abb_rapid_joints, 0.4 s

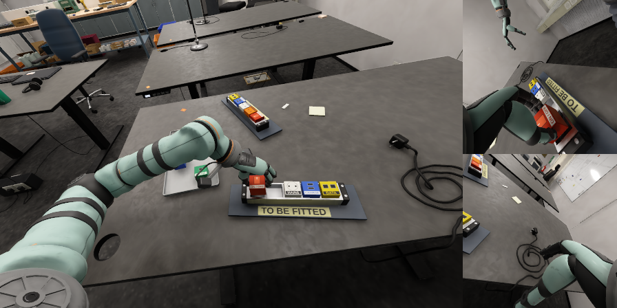R joints 107 94 -84 131 -133 76 -132, 516 -257 179, 0 0 -100, 100 0 0, 81, tips 13 -10 103, 18 89 104, 3 90 105. L joints 48 59 -26 123 98 -79 7, 487 142 83, 11 -4 -99, -33 94 -8, 36, tips 13 -13 105, 18 -61 105, 4 -61 105. Torso joints 120. Base. Camera 231 39 500, 57 37 -73, 42 -90 -13
T_ROB_R: MoveAbsJ [106.9,94.2,-83.5,130.9,-133.2,75.9,-131.7], vmax, fine, tool0;
T_ROB_R: g_MoveTo 80.6;
T_ROB_R: Set_thumb [12.6,-10.3,103.3];
T_ROB_R: Set_index [17.8,89.0,104.3];
T_ROB_R: Set_middle [3.4,89.6,105.3];
T_ROB_L: MoveAbsJ [48.4,59.5,-26.1,122.7,98.2,-78.5,7.4], vmax, fine, tool0;
T_ROB_L: g_MoveTo 35.5;
T_ROB_L: Set_thumb [13.3,-12.5,104.6];
T_ROB_L: Set_index [17.7,-60.5,105.4];
T_ROB_L: Set_middle [4.2,-60.7,105.3];
Set_torso [120.2];
Set_base [0.0,0.0,0.0];

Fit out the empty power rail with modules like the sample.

T_ROB_L: MoveAbsJ [46.3,59.7,-25.5,123.9,96.7,-77.3,6.6], vmax, fine, tool0;
T_ROB_L: g_MoveTo 20.7;
T_ROB_L: Set_thumb [15.9,-42.8,95.7];
T_ROB_L: Set_index [17.0,-40.6,99.4];
T_ROB_L: Set_middle [4.3,-47.9,100.5];
Set_base [0.1,-0.1,0.0];
